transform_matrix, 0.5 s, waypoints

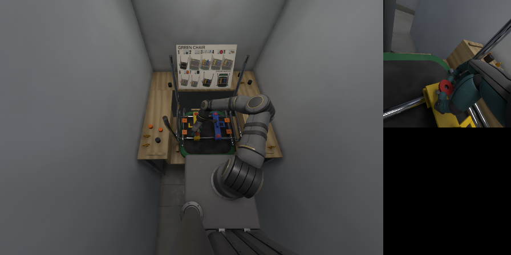R 368 121 129, -15 -10 -98, -60 80 1, 12, tips 14 21 91, 15 55 91, 5 37 54. Base. Head 0 62. Camera 4 159 913, 47 0 -88, 0 -100 0
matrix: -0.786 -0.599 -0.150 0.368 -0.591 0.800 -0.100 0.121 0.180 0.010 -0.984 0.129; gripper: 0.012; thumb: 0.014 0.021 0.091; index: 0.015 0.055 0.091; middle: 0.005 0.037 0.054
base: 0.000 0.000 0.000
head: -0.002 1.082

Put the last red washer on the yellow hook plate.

matrix: -0.783 -0.604 -0.148 0.368 -0.594 0.797 -0.108 0.122 0.183 0.004 -0.983 0.122; gripper: 0.000; thumb: 0.014 0.024 0.089; index: 0.015 0.050 0.090
